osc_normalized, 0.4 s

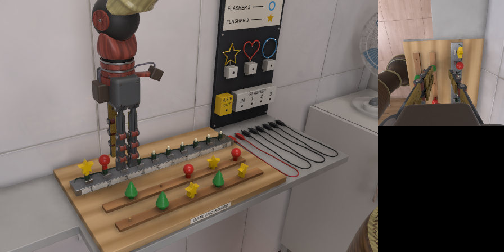R 526 395 124, 0 1 -100, 97 22 0, 43. Camera -124 525 518, 82 -36 -45, -38 -92 5

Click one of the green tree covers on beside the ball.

[-0.145, -0.062, -0.107, 0.000, 0.000, 0.000, 0.35]
